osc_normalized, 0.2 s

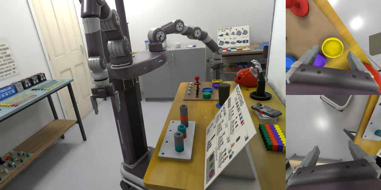R 174 -443 982, 0 -1 -100, 78 62 0, 94. L 323 637 811, 0 0 -100, 52 85 1, 94. Base. Camera 850 -964 1364, -61 70 -37, 79 60 -13

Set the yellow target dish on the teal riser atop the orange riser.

[0.000, 0.000, 0.000, 0.000, 0.000, 0.000, -1.00, 0.004, -0.014, -0.068, 0.000, 0.000, 0.000, -1.00, 0.000, 0.000, 0.000]
